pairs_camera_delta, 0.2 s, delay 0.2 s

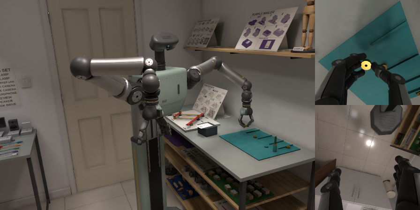R -17 136 1100, 5 96 27, 75 -21 63, 126, tips 0 -75 145, 23 74 147, 0 74 147, -23 74 147. L 678 153 1946, 6 96 27, 95 3 -31, 20, tips 0 16 144, 23 -12 145, 0 -21 147, -23 -12 144. Base. Camera 800, -5 -96 -27

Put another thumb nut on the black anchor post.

R: position x=+0 y=+0 z=+0 | L: position x=-1 y=-15 z=-5 rotation rx=+0.0 ry=+0.0 rz=+0.2 grip=-15 thumb thumb_x=+0 thumb_y=-7 thumb_z=-3 index index_x=+0 index_y=+0 index_z=+0 middle middle_x=+0 middle_y=+13 middle_z=-4 ring ring_x=+0 ring_y=+0 ring_z=+0 | base forward=+0 left=+0 turn_left=+0.0
